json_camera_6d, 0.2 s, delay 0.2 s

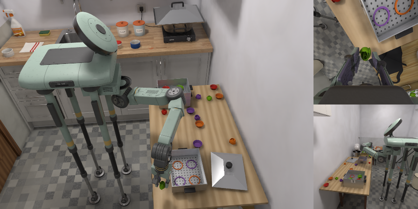R 28 387 1181, 4 75 66, 91 24 -33, 35. Base. Camera 1311, -4 -75 -66
{"arm": {"position": [0.028, 0.387, 1.181], "rotation": [0.409, -0.615, 0.674, 0.912, 0.242, -0.333], "gripper": 0.035}, "base": [0.000, 0.000, 0.000]}

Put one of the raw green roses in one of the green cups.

{"arm": {"position": [0.027, 0.378, 1.173], "rotation": [0.409, -0.617, 0.672, 0.911, 0.243, -0.333], "gripper": 0.033}, "base": [0.000, 0.000, 0.000]}
